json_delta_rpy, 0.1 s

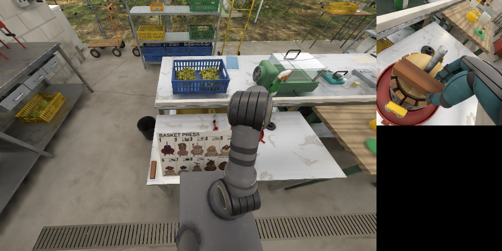R 458 -251 220, 21 14 -97, 2 -99 -14, 23, tips 13 20 104, 18 55 106, 4 56 105. Base. Camera 12 156 807, 58 -2 -82, -4 -100 0

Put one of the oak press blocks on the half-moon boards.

{"arm": {"position": {"x": 0.8, "y": -1.9, "z": -3.0}, "rotation": {"roll": -0.3, "pitch": -1.0, "yaw": -0.3}, "grip": 0.10}}
